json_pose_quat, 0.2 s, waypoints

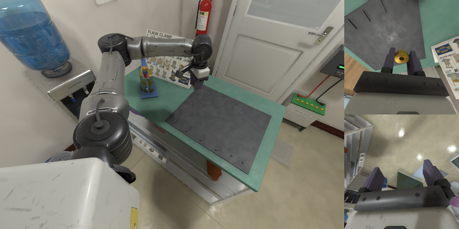R 479 -336 299, 0 0 -100, 0 -100 0, 94. L 342 566 241, 0 0 -100, -24 97 0, 31. Base. Head 83 53. Camera 169 74 673, 7 60 -80, 99 -12 0
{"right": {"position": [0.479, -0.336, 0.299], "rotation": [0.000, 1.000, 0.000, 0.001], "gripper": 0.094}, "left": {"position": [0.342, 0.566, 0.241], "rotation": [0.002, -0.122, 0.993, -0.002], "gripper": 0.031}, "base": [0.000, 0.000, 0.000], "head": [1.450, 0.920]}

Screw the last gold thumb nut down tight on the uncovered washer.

{"left": {"position": [0.318, 0.597, 0.254], "rotation": [-0.001, -0.297, 0.955, -0.001], "gripper": 0.000}, "head": [1.448, 0.920]}
